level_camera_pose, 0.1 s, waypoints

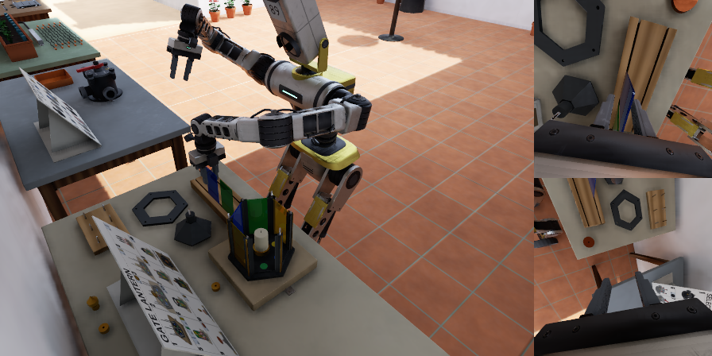R -323 485 1223, -31 92 -24, -73 -39 -56, 42. L -206 747 958, 0 100 0, 79 0 61, 30. Base. Camera 873, -1 62 79, 100 1 0
R419621556469592476427461444042 L449687489500600500579500561030 B500500500

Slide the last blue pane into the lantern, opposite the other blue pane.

L448687490500600500579500561000
